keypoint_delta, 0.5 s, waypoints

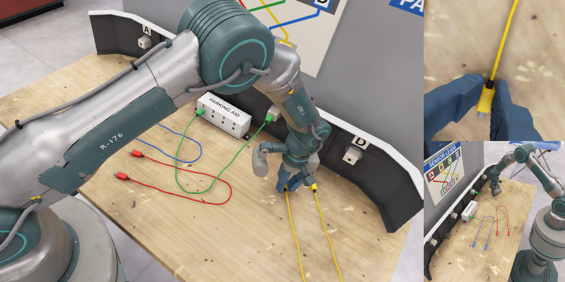R 270 754 510, 1 100 0, -100 1 -5, 15. Base. Camera 1594, 6 75 66, 100 -9 0

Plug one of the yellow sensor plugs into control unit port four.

R427416509486500496516499505 B500500500
